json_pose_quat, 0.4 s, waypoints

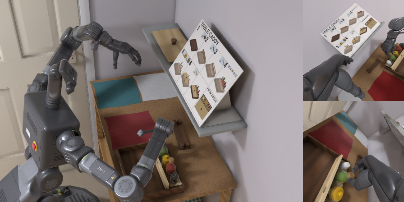R 476 -308 130, 16 -8 -98, 42 91 0, 8, tips 16 30 124, 15 61 125, 7 46 63, -10 43 56, -22 42 51. L 449 -10 394, 21 -16 -97, -77 58 -26, 96, tips 15 12 123, 21 -106 124, 4 -106 125, -13 -107 122, -28 -104 102. Base. Camera -270 -1378 1468, 41 65 -64, 86 -52 2
{"right": {"position": [0.476, -0.308, 0.130], "rotation": [0.088, 0.213, 0.973, -0.019], "gripper": 0.008, "thumb": [0.016, 0.030, 0.124], "index": [0.015, 0.061, 0.125], "middle": [0.007, 0.046, 0.063], "ring": [-0.010, 0.043, 0.056], "little": [-0.022, 0.042, 0.051]}, "left": {"position": [0.449, -0.010, 0.394], "rotation": [0.058, -0.443, 0.887, -0.116], "gripper": 0.096, "thumb": [0.015, 0.012, 0.123], "index": [0.021, -0.106, 0.124], "middle": [0.004, -0.106, 0.125], "ring": [-0.013, -0.107, 0.122], "little": [-0.028, -0.104, 0.102]}, "base": [0.000, 0.000, 0.000]}

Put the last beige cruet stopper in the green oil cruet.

{"right": {"position": [0.476, -0.308, 0.120], "rotation": [0.086, 0.212, 0.973, -0.020], "gripper": 0.000, "thumb": [0.021, 0.068, 0.107], "index": [0.024, 0.024, 0.105], "ring": [-0.011, 0.043, 0.056], "little": [-0.021, 0.041, 0.051]}}
